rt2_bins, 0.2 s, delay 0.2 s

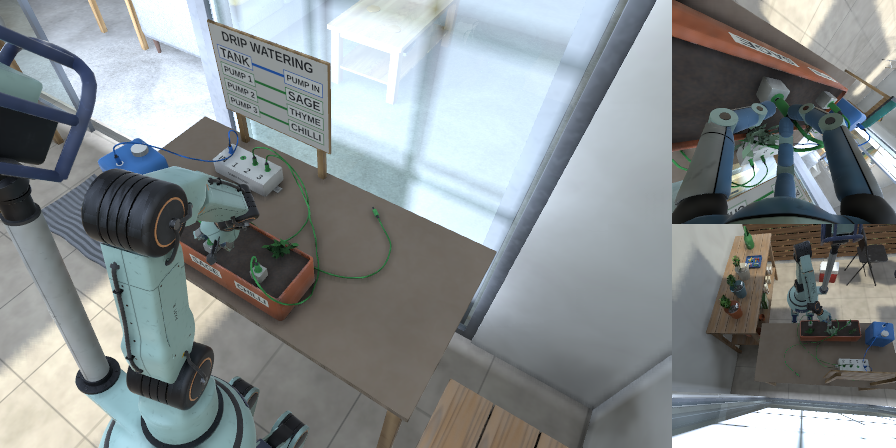R 275 226 946, 2 56 -83, 3 83 56, 14, tips 0 -20 146, 10 8 148, -9 8 148. Base. Camera -136 -432 1855, 53 35 -77, 55 -83 0

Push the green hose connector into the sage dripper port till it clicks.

0 127 128 126 128 128 128 255 128 128 128 128 128 128 128 128 128 128 128 128
